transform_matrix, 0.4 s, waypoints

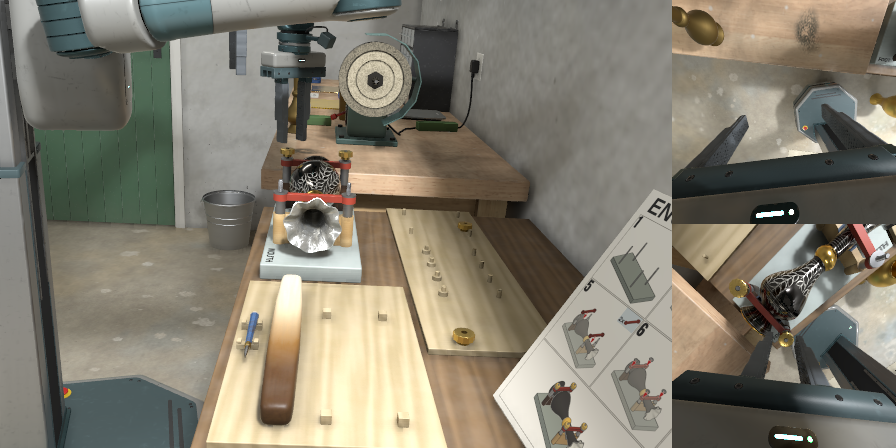R 444 -53 982, 0 0 -100, -90 -44 0, 38. L 380 332 1078, 0 0 -100, 0 -100 0, 128. Base. Camera 180 -1302 1237, 27 91 -33, 96 -26 5
right matrix: 0.439 -0.899 0.000 0.444 -0.899 -0.439 -0.002 -0.053 0.002 0.001 -1.000 0.982; gripper: 0.038
left matrix: 1.000 0.000 -0.001 0.380 0.000 -1.000 -0.001 0.332 -0.001 0.001 -1.000 1.078; gripper: 0.128
base: 0.000 0.000 0.000

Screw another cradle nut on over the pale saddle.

right matrix: 0.812 -0.583 0.001 0.554 -0.583 -0.812 -0.003 -0.096 0.003 0.002 -1.000 0.983; gripper: 0.049
left matrix: 1.000 0.000 -0.002 0.380 0.000 -1.000 -0.001 0.332 -0.002 0.001 -1.000 1.078
